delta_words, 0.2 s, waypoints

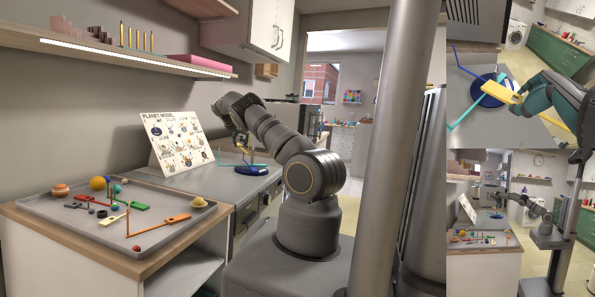R 84 198 1165, -7 90 43, 99 0 16, 14, tips 12 21 104, 12 57 105, 5 38 53. Base. Camera 348, 1 18 98, 100 -5 0

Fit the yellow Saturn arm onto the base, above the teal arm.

R right 0 close 14t500508498i501492498m500500500 B496446499
